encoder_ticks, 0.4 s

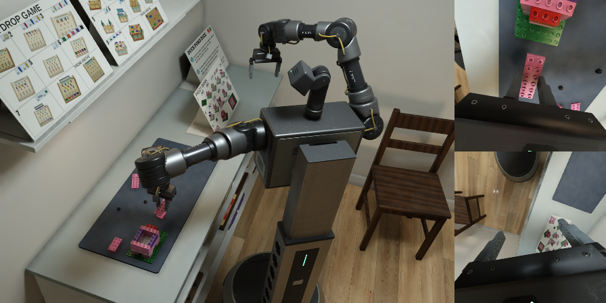R joints 155 -14 -132 84 -26 67 -155, 453 61 1299, 0 0 -100, 0 100 0, 110. L joints 75 120 -108 131 -61 -14 63, 110 563 903, 0 0 -100, 55 83 0, 31. Torso joints 787. Base. Camera -1102 649 2266, 73 -21 -66, -22 -97 6
3808,1888,542,2999,1756,2813,280,110,2904,3412,814,3541,1358,1888,2762,31,787,0,0,2048

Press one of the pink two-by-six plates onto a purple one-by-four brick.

3808,1888,541,2998,1756,2813,279,110,2898,3580,794,3457,1387,1959,2535,1,786,0,0,2048
